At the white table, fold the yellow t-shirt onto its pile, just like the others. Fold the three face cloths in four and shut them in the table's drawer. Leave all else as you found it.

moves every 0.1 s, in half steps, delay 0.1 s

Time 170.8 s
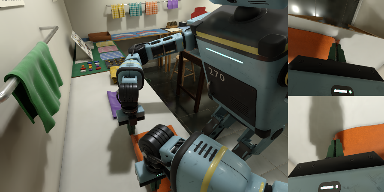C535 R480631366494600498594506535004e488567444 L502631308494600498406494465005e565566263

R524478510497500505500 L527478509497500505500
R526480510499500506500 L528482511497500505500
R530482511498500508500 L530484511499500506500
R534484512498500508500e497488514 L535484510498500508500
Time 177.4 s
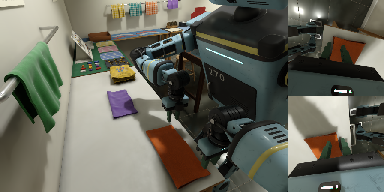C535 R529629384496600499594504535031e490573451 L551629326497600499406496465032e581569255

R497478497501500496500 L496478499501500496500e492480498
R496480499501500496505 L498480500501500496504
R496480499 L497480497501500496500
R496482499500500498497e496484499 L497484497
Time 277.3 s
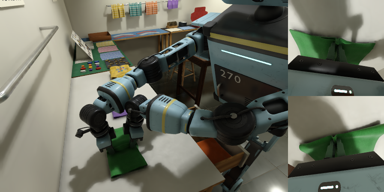C535 R458642350512599504470500595009e503570402 L478641357481598495530501405009e556578324

R500478502 L502480499498496501500
R502474500501496496500 L504476499498496501500
R502472500 L504474501500498502500
R502470500500500498500 L504474501500500502500
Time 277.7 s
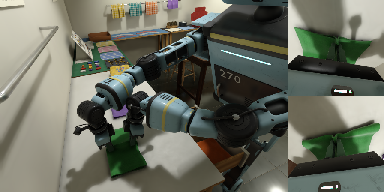C535 R458637350514599505468500595008e502568403 L479637357479598493532500405009e556577321

R501468502500502498500 L504470499500502500500
R504464501 L506464499
R506460501500502498500 L506460499500504500500
R508458502500504498500 L508460500500504500500
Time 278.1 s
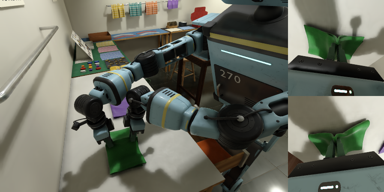C535 R459628350516599505469500595008e499564407 L480628357478597493530500405009e556574317

R510458502500508498500 L511458498500506498500
R510454502500510500500 L513454497500510498500
R516450504500512500500 L518450494500512498500e501478469
R520450503500512500500 L524450493500514498500e502476466
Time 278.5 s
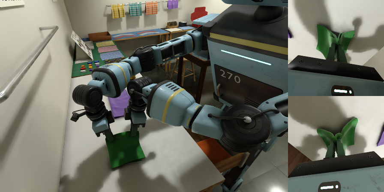C535 R461620351516599504475500597008e497562411 L482620356479598495525500403009e556572314

R524452502500514498500 L527452492500514498500
R526456502500514498500e490478526 L528456488500514498500
R526464504500516500500 L528464488500516498500
R526470502500516500500 L528472488499516498500
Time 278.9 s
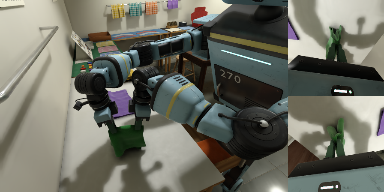C535 R466610351517599503485500599008e494558417 L487610354479598497515500401009e557568306

R527478500500518498500 L528478488499518498500
R525482500500518498500 L526480488500518498500
R525484500500518498500 L526484488500518498500
R525486500500518498500 L524486485500518498500
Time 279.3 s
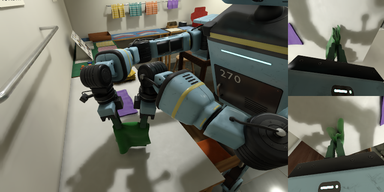C535 R472604351517598500499500600008e492556422 L494605351480598500500500400009e559567299

R523488499500516500500 L524488487500516498500
R521492499500514500500 L521490489500514498500
R521492499500514498500 L519492488499514498500
R519494498500514498500 L519494488499514498500
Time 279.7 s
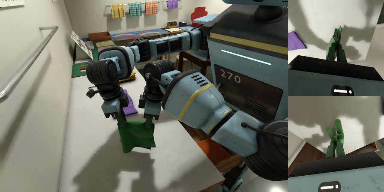C535 R476602351517598498509500600008e492556425 L498602349481598502490500400009e561567295

R519496498500512500500 L519496490500512498500
R517498498500510500500 L517498490500510498500
R515498499500510500500 L515498489500510498500
R515498499500510500500 L514500491500508500500
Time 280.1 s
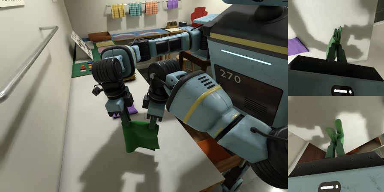C535 R480602351518598497518500598008e492556426 L502601347482598503482500402009e563567291

L509500496500506500500
hold
hold
hold
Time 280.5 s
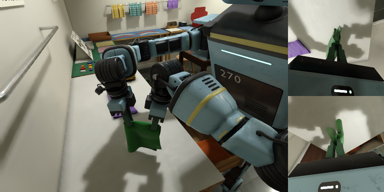C535 R482601351517598496521500598008e492557427 L503601346482598504478500402009e564567289

R500500500
hold
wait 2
B499499499
B492494494
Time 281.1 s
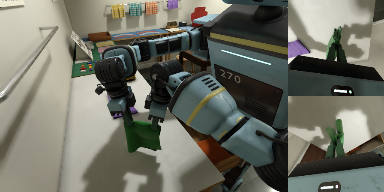C535 R482601351517598496521500598008e492557427 L503601346482598504479500402009e564567289

B481487485
L503498505 B470479477
B462474471
B458471468
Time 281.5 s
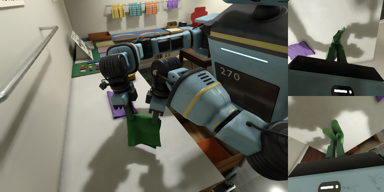C535 R485602367517598496526500597008e500557447 L506602361483598505474501404009e564567305

B458471468
B463474472
B471480477
B481488485
